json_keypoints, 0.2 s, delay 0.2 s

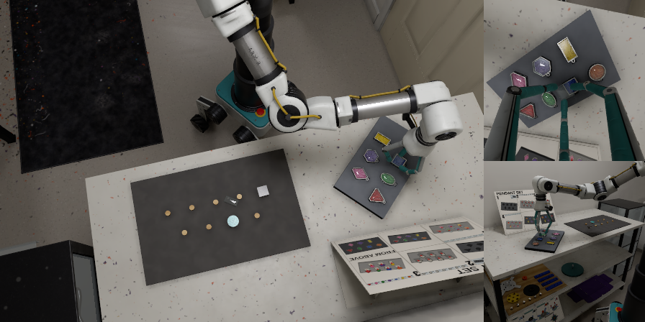R 637 -62 59, 0 0 -100, 82 57 0, 32, tips 0 -23 198, 19 10 198, -20 11 198. Base. Camera 544 -661 1242, -21 22 -95, 74 67 -1
{"arm": {"points": [637.1, -61.5, 179.1, 615.5, -76.5, 59.1, 658.2, -47.0, 59.0], "thumb": [0.0, -22.9, 198.4], "index": [18.6, 9.8, 198.4], "middle": [-20.1, 11.3, 198.2]}, "base": [0.0, 0.0, 0.000]}

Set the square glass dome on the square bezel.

{"arm": {"points": [642.8, -45.4, 165.8, 627.6, -55.7, 45.8, 657.8, -34.6, 45.8], "thumb": [0.0, -17.2, 197.6], "index": [14.1, 6.5, 196.8], "middle": [-13.4, 5.5, 195.7]}, "base": [0.0, 0.2, 0.000]}
